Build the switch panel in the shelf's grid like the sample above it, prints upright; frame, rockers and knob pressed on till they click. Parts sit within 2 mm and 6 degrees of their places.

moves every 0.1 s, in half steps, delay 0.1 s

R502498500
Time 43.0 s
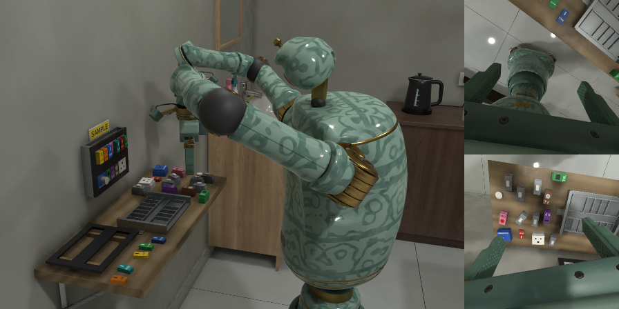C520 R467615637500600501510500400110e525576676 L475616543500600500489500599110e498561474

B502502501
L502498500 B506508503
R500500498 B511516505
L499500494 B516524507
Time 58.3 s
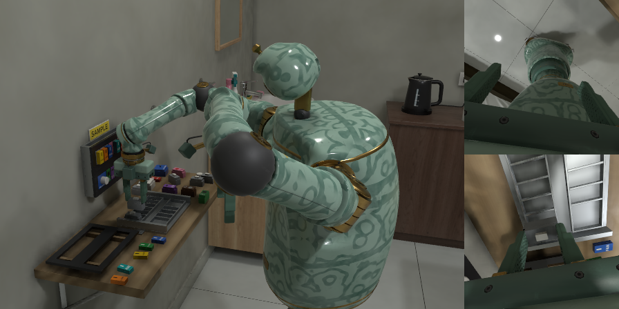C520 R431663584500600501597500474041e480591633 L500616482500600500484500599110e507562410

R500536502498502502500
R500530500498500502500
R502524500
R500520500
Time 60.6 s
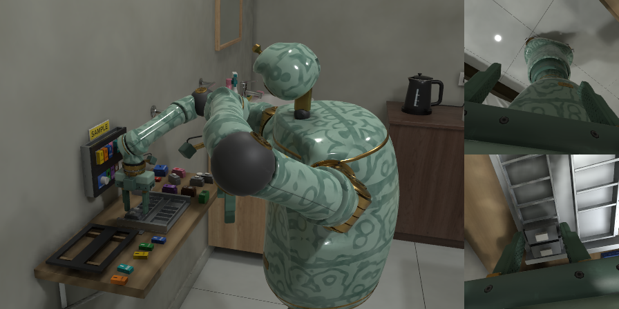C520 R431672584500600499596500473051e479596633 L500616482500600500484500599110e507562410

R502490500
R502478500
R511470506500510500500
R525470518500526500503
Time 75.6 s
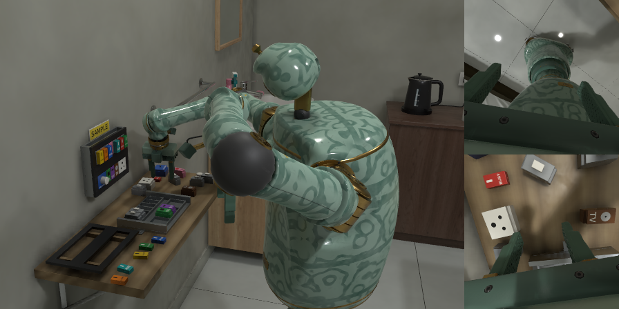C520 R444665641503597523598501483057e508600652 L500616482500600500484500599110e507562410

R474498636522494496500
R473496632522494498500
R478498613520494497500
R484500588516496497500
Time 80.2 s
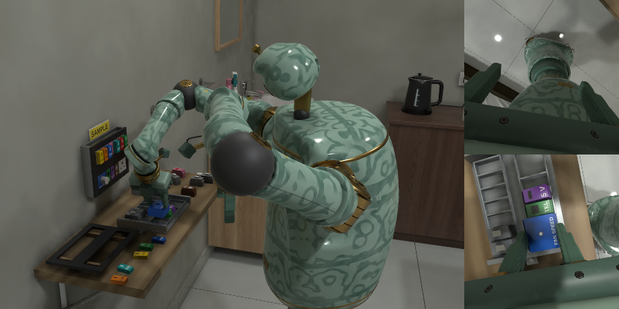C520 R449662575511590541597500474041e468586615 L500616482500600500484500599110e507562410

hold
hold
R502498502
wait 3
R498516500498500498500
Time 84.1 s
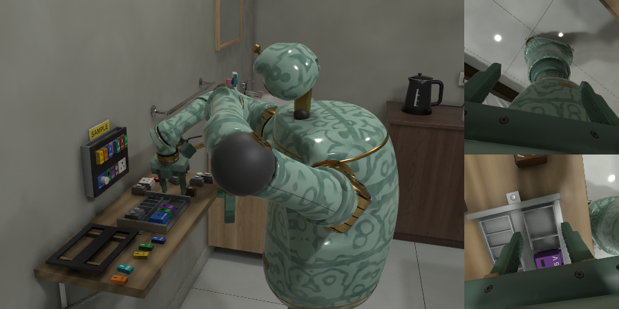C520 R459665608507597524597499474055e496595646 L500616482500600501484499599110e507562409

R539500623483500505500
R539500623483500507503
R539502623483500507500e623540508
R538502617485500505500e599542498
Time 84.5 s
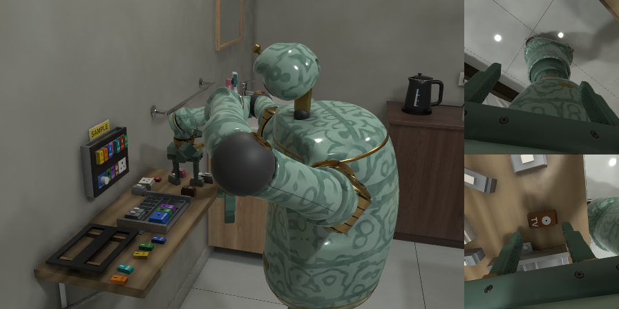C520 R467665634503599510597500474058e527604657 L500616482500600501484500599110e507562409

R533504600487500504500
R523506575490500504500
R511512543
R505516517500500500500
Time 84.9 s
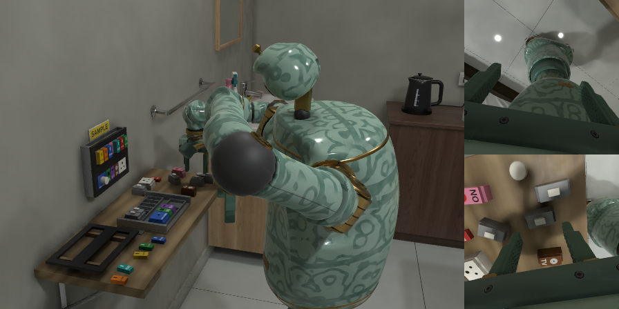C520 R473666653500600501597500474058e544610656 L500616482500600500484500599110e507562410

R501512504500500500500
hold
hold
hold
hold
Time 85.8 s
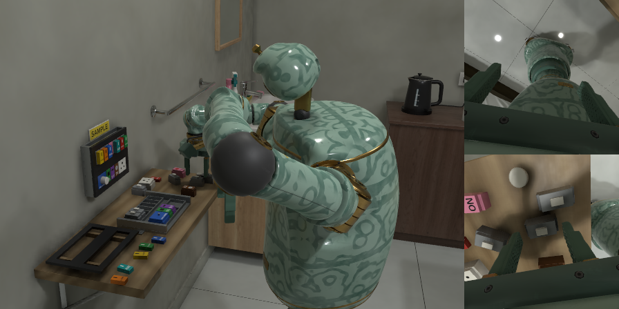C520 R473671654501600501597500475058e544611656 L500616482500600500484500599110e507562410

R502516500
R500508500500500500472
hold
R500500500
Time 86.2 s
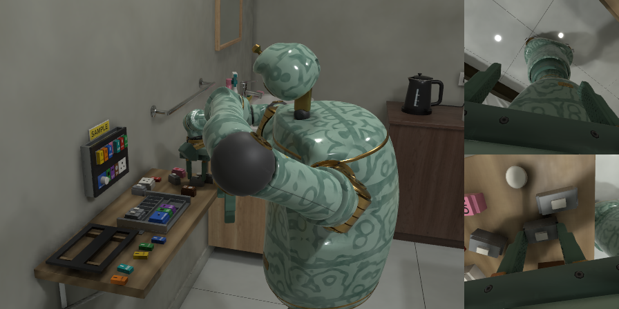C520 R473674654501600501597499475041e544611656 L500616482500600500484500599110e507562410

hold
R502496500
R502482500e504504499
R500464498e502502500
R495444493e498492502
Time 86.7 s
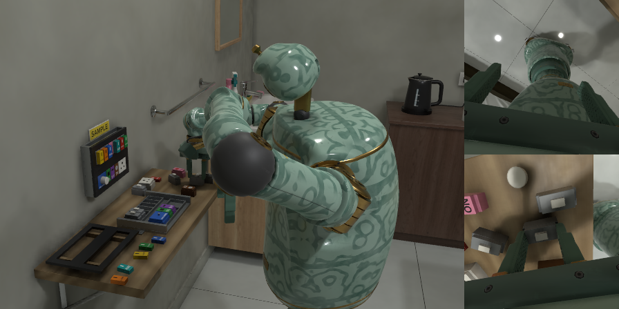C520 R473672654501600501597500475041e544611656 L500616482500600500484500599110e507563410

R489432480e487482504
R472448452e464478506
R451474425e438474506
R438494405e417470503
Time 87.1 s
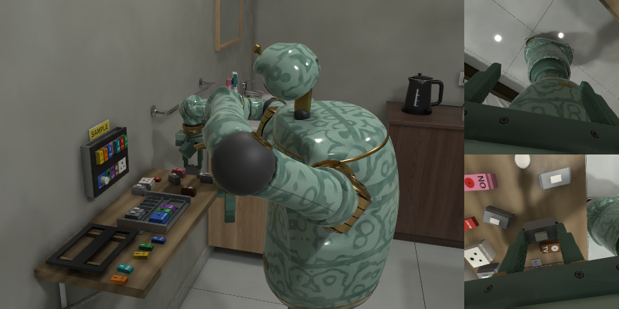C520 R468660647501600502597500475041e541608657 L500616482500600500484500599110e507562410

R432498394498502500500
R431498390
R431498388
R429498388
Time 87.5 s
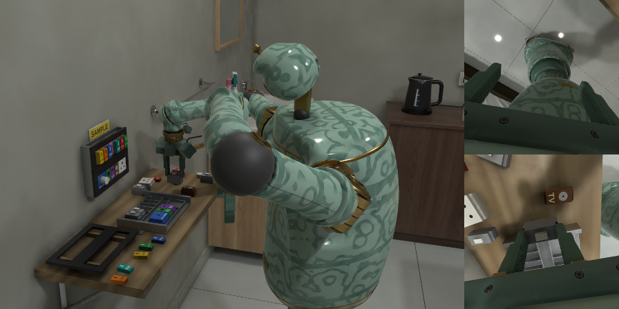C520 R454660624501600502597499474041e521601656 L500616482500600500484500599110e507562410

R427498388
R429498388e390466447
R434498393498502502500e397468438
R448500415
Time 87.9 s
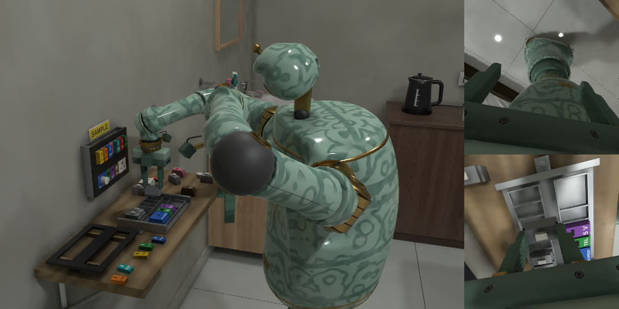C520 R439660601501600501597499474041e497595647 L499616482500600500484500599110e507562410

R462506443
R479512473
R492514491
R500510500
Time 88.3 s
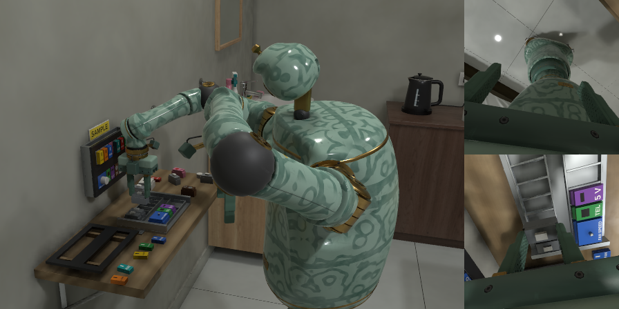C520 R433662590500600501596500474041e484592638 L500616482500600500484500599110e507562410

hold
hold
hold
R500516500
R500532500
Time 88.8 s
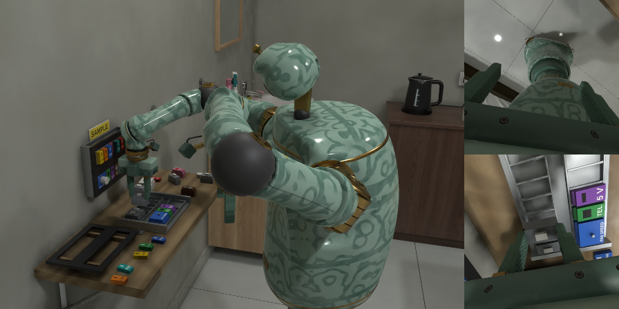C520 R433663590500600501596500474041e484593638 L500616482500600500484500599110e507562410

R500536500
R500532500
R502526500
R502520500
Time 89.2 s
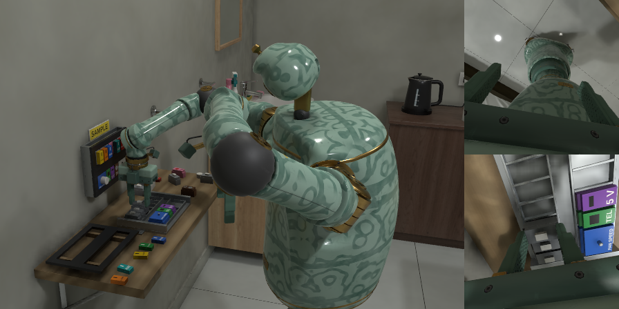C520 R433670590500600501596500474041e483596637 L500616482500600500484500599110e507562410

R500514500
hold
R500502500
hold
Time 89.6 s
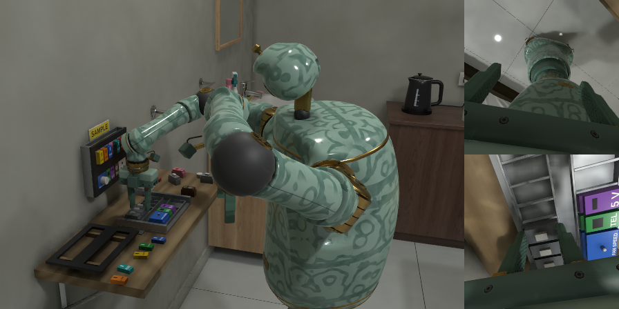C520 R433672590500600501596500474041e483597637 L500616482500600500484500599110e507562410

R500500500
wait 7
R500500500500500500510
hold
hold
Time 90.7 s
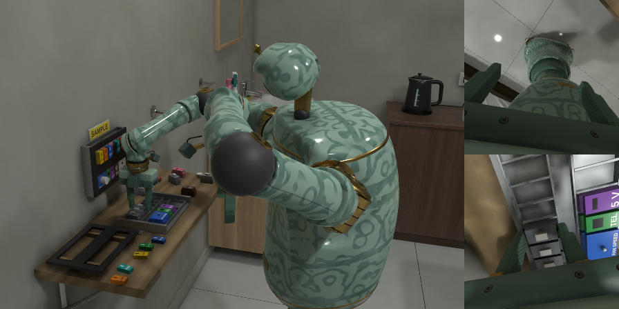C520 R433672590500600501596500474051e483597637 L500616482500600500484500599110e507562410

R502488500
R502472502
R505464515
R512468538500502500503
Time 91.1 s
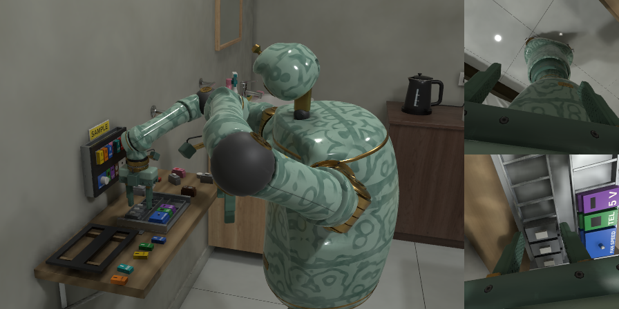C520 R433670590500600501596500474051e483596637 L500616482500600500484500599110e507562410

R520478574500504500500
R527490605500506500500
R532498622500506500500
R535500628500506500500
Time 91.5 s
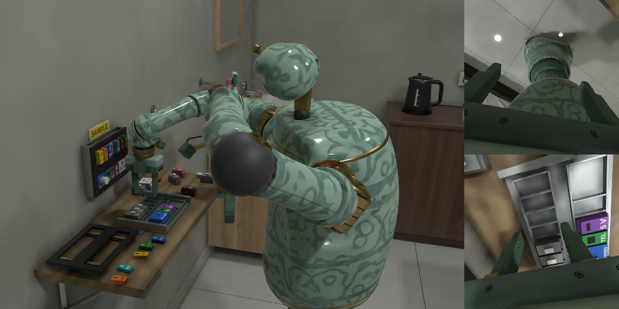C520 R436665605500600501596500471054e494596645 L500616482500600501484500599110e507562410

R536500632500508500500
R536500632502508500503
R536500630502506500500
R536500630502506500500
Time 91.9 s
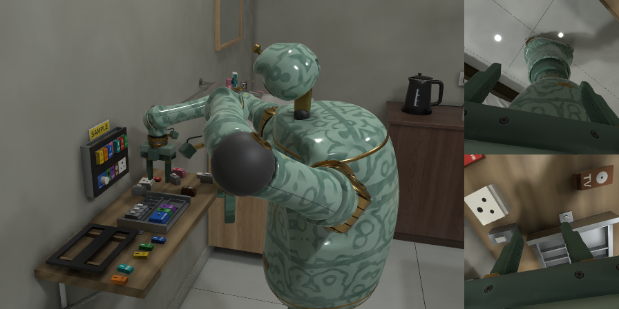C520 R443665632500600500594500466057e511600653 L500616482500600501484500599110e507562410

R533500628500508500500
R534498630500508500500
R531504614502506500500
R526512595502504500500
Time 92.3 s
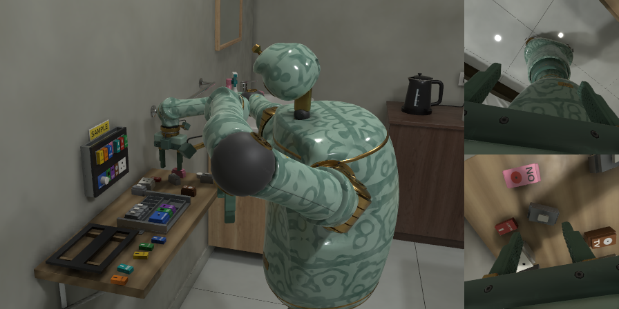C520 R450665660500600500592499462057e521601656 L500616482500600501484500599110e507562410

R514520562502504502500
R507522531
R502516510
R500506500502500500500
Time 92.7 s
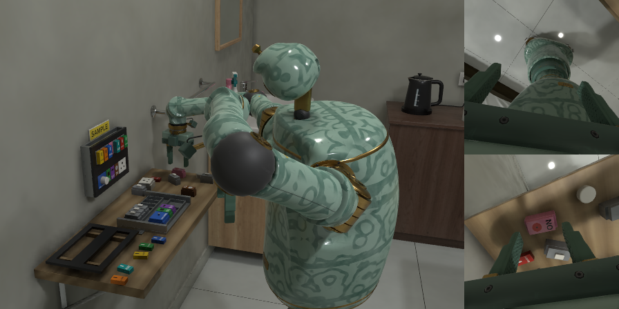C520 R454669674500600500591500459057e523602656 L500616482500600500484500599110e507562410

hold
R500500498
hold
R500504500
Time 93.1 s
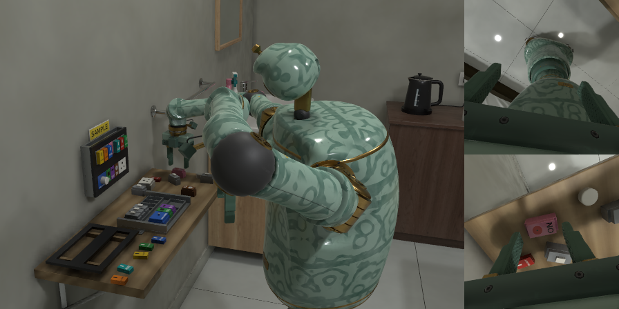C520 R454670674500600501591500459057e523602656 L500616482500600500484500599110e507562410

R500510500
R500516498500502498500
R500518498
R500514500500500500500
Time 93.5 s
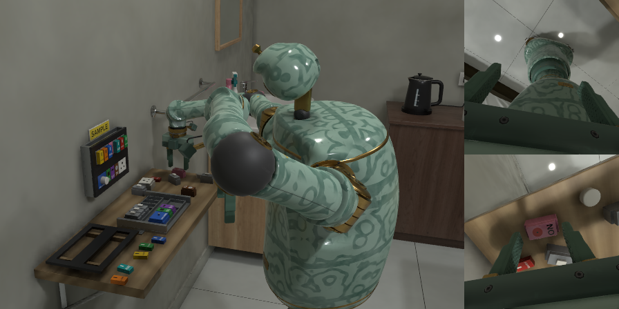C520 R454672674501600501591500459057e522602656 L500616482500600500484500599110e507562410

R502508500500500500473
R502502500
hold
R500500500
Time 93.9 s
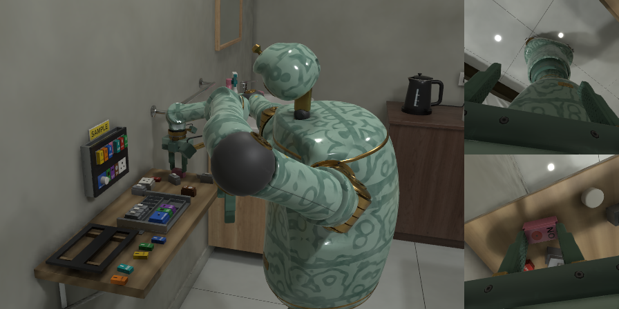C520 R454674674501600501591499458041e521602656 L500616482500600500484500599110e507562410

hold
R500492500
R500476500
R499454496
R500434490500498500500
R493438469
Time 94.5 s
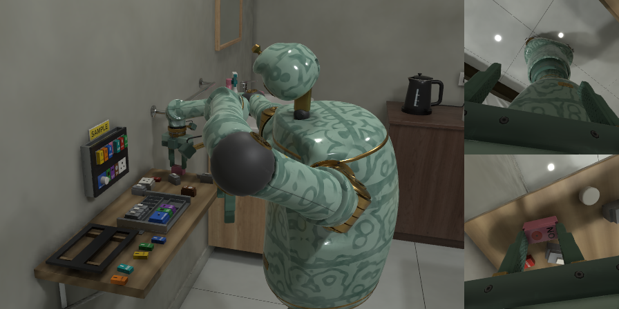C520 R454669674501600501591499458041e522602656 L500616482500600500484500599110e507562410

R486460439500496500500
R477482411500494500500
R472494391498492500500
R470498381498492500500
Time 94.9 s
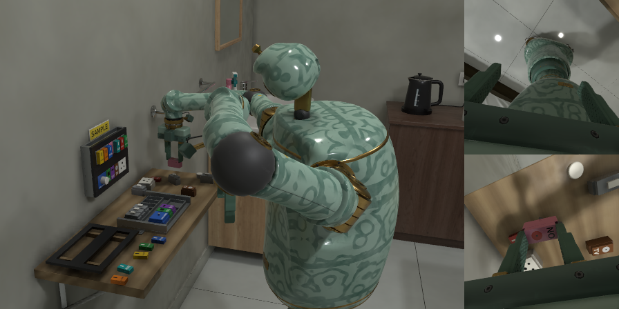C520 R451660663501600502592500461041e522601656 L500616482500600500484500599110e507562410

R470500377498494498500
R470500379498494498500
R468500380498492500500
R468500380500492500500e436490480
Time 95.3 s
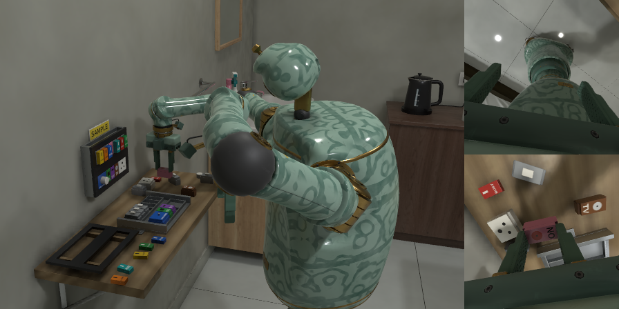C520 R445660637501600501594500465041e514600654 L500616482500600500484500599110e507562410

R470498379500494500500e431488473
R471496383500494500500e428488467
R473500387498492500500e427490461
R476502407
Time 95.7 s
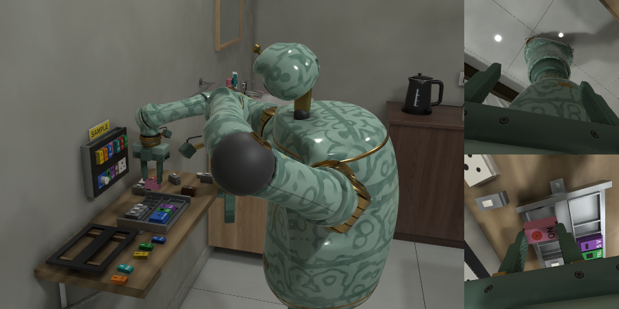C520 R438660612501600502595500470041e499598648 L500616482500600500484500599110e507562410

R483504432498496500500
R492508463
R498514486
R500514498
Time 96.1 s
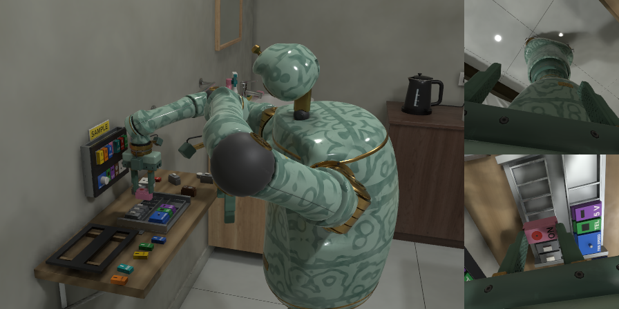C520 R434661596501600501596500473041e489597642 L500616482500600500484500599110e507562410

hold
hold
hold
R500514502500500502500
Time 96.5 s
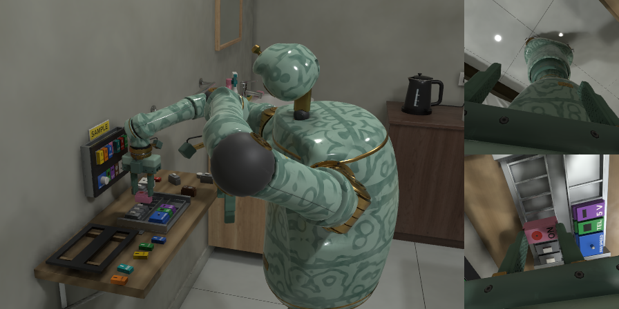C520 R434663596500600500596500473041e489598642 L500616482500600500484500599110e507563410

R500530502
R502536502
R500530500
R500524500
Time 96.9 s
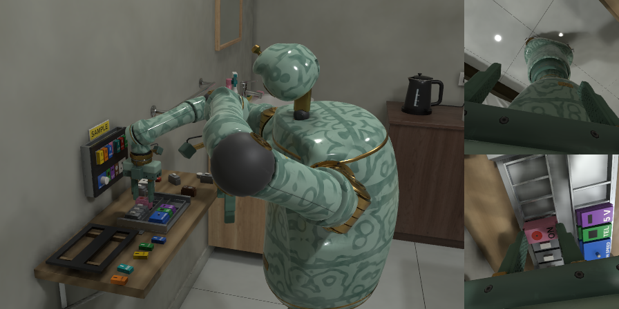C520 R434669596500600500596500473041e489600641 L500616482500600500484500599110e507563410

R500518500
R502510502
hold
hold
R500502500
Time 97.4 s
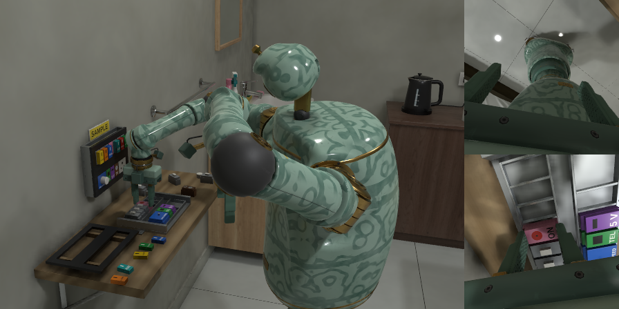C520 R434672596500600500596500473041e488601641 L500616482500600500484500599110e507563410

R500502500500500500510
hold
hold
hold
R502496500
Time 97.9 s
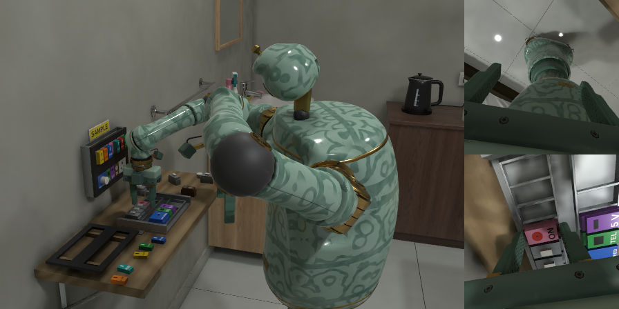C520 R434673597500600500596500473051e488601641 L500616482500600500484500599110e507563410

R502484500
R503470504
R507464519500506500500
R513468540500512500503
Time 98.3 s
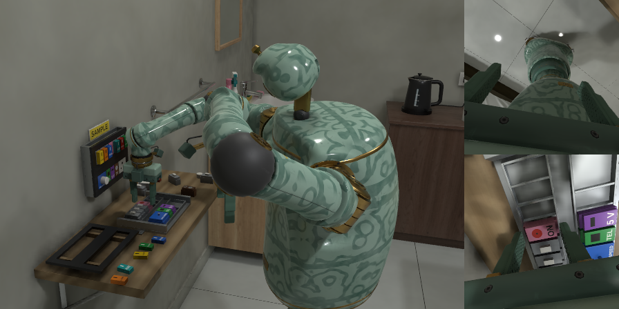C520 R434669597500600500596500473051e489600642 L500616482500600500484500599110e507563410

R520480572500520500500
R528492599500528500503
R533498614500532500500
R536500618500532500500
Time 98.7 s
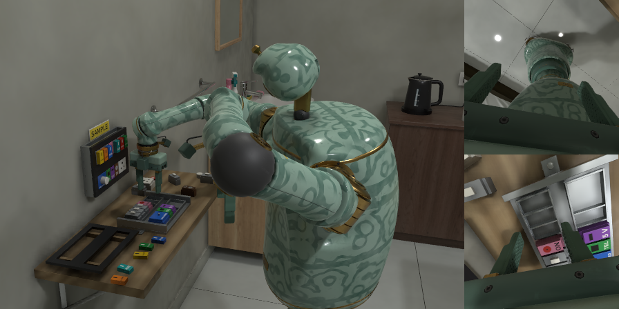C520 R438665611499600500592501460055e499600648 L500616482500600501484500599110e507563410

R536500620500530500500
R536500620502530500503
R536500620502532498500
R533500614502532500500
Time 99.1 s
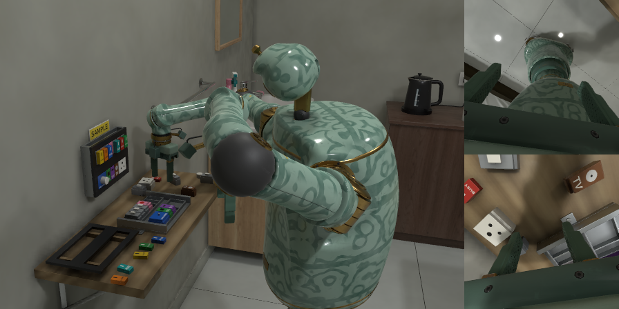C520 R445665636499600500580501440058e515601654 L500616482500600501484500599110e507563410

R528504595502526500500
R522508569500520500500
R510514537500512500500
R504516513
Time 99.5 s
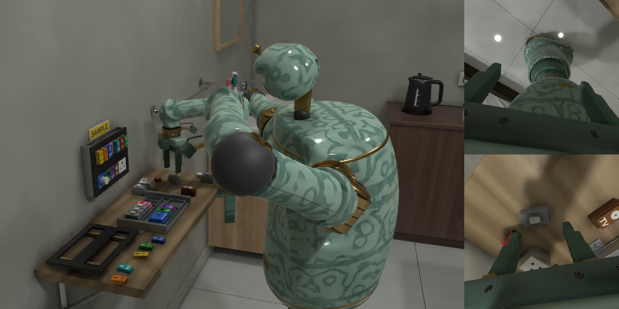C520 R451666657500600500567500426058e522601656 L500616482500600500484500599110e507563410

R500510502
hold
hold
hold
hold
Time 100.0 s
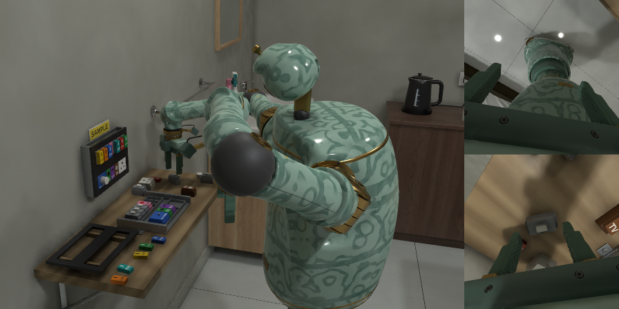C520 R452668658500600501565501424058e522601656 L500616482500600500484500599110e507563410

hold
R502500498
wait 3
R500508500500502500500
R500518502
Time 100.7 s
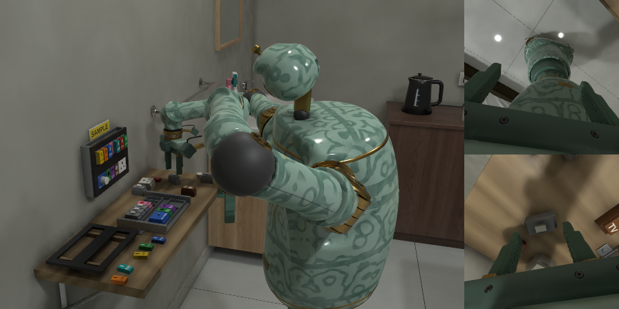C520 R452668658500600501565501424058e522601656 L500616482500600500484500599110e507563410

R500524502500502500500
R500522500
R500514500
R500508500500500500472
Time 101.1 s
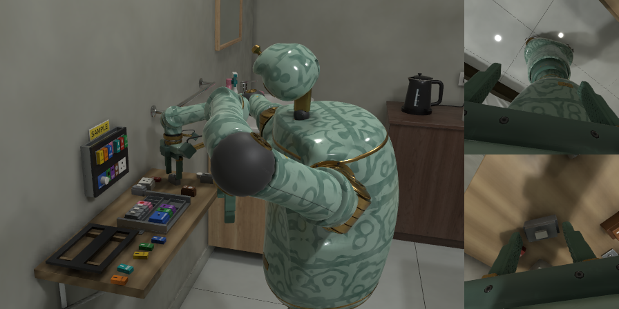C520 R452673658500600501565500424058e521602656 L500616482500600500484500599110e507563410

hold
hold
hold
R502496500
R502484500
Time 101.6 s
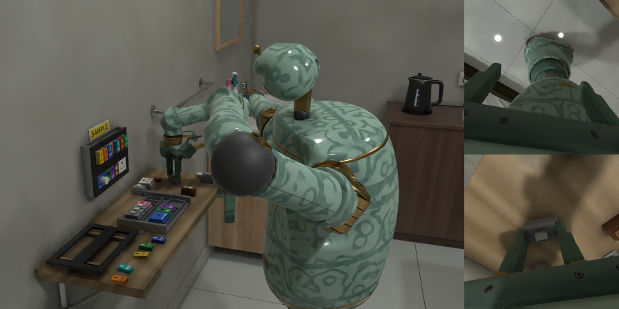C520 R452674658501600501565500424041e521602656 L500616482500600500484500599110e507563410

R500466498
R499444492500498500500
R497432480500494500500
R488446451500484500500
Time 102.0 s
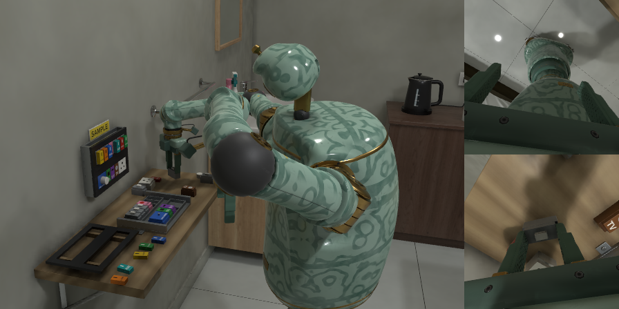C520 R451665657500600501565501424041e522601656 L500616482500600500484500599110e507563410

R477472421500474498500
R469490396500468498500
R466498382500464500500
R468500378500464500500e437492484
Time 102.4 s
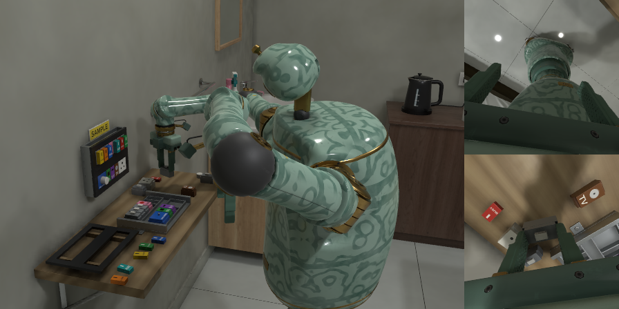C520 R446660640500600501579500438041e517600655 L500616482500600500484500599110e507563410

R465498376500464500500e429488477
R464498380498464500500e424488470
R469502388498466500500e425492466
R475502413498472500500
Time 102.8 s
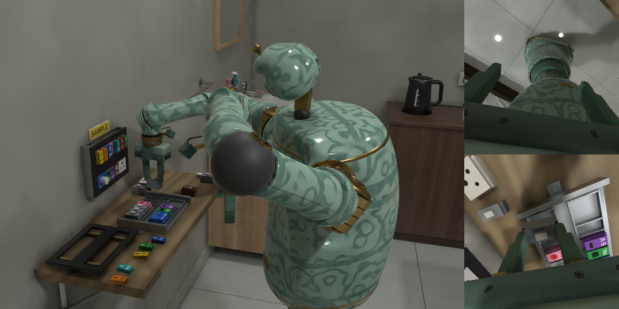C520 R439660614500600501592500462041e502599650 L500616482500600500484500599110e507562410

R484504442500480500500
R493510471498488500500
R498516490
R500512500
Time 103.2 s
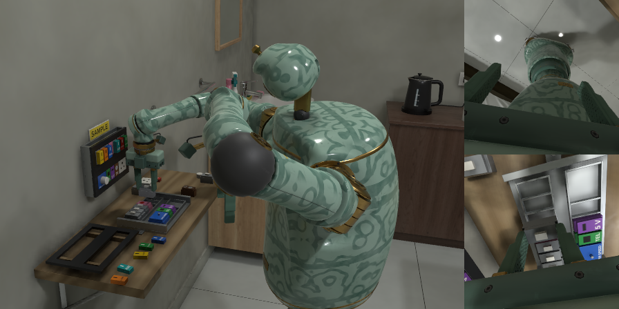C520 R436662603500600501597500474041e493598645 L500616482500600500484500599110e507562410

hold
hold
R502498500
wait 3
R502498502
hold
